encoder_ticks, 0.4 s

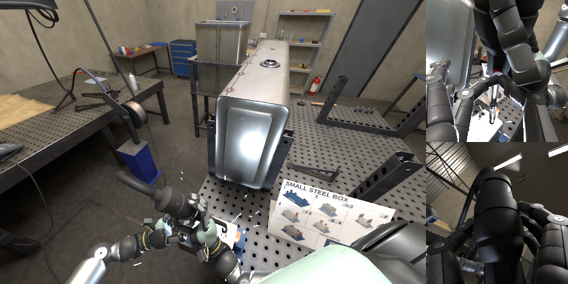R joints -8 30 -64 110 46 44 60, 382 -18 396, 66 40 63, -2 -84 55, 66, tips 0 -42 144, 23 39 146, 0 42 147, -23 35 147. L joints 6 29 -33 93 -56 43 107, 369 -33 305, -4 -96 27, -98 9 15, 0, tips 0 9 144, 23 -78 145, 0 -1 145, -23 -78 145. Torso joints 936. Base. Head -20 41. Camera 134 -28 870, 70 -26 -66, -34 -94 0
1956,2388,1322,3296,2569,2549,2729,66,0,-42,144,23,39,146,0,42,147,-23,35,147,2111,2373,1677,3108,1406,2533,3270,0,0,9,144,23,-78,145,0,-1,145,-23,-78,145,936,0,0,2048,1819,2517

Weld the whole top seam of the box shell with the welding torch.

1950,2386,1324,3295,2573,2566,2739,51,0,-7,135,23,23,144,0,23,144,-23,15,142,2104,2368,1677,3117,1411,2524,3272,0,0,-19,126,23,-79,145,0,37,114,-23,-79,145,936,0,0,2048,1819,2517
